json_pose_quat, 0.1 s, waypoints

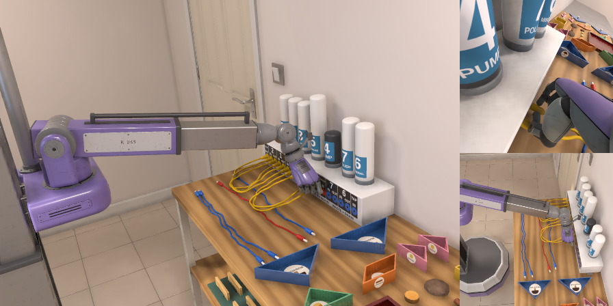R 787 -232 32, 24 26 -93, -1 -96 -27, 0, tips 16 36 104, 18 64 104, 7 32 70, -8 29 65, -18 31 57. Base. Camera -7 -1365 767, 38 85 -38, 89 -44 -11
{"arm": {"position": [0.787, -0.232, 0.032], "rotation": [0.136, -0.983, 0.023, -0.120], "gripper": 0.000, "thumb": [0.016, 0.036, 0.104], "index": [0.018, 0.064, 0.104], "middle": [0.007, 0.032, 0.070], "ring": [-0.008, 0.029, 0.065], "little": [-0.018, 0.031, 0.057]}, "base": [0.000, 0.000, 0.000]}

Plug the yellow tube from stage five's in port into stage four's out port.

{"arm": {"position": [0.773, -0.234, 0.031], "rotation": [0.095, -0.991, 0.022, -0.095], "gripper": 0.001, "thumb": [0.015, 0.034, 0.104], "index": [0.018, 0.063, 0.104], "middle": [0.007, 0.032, 0.071], "little": [-0.017, 0.031, 0.057]}}
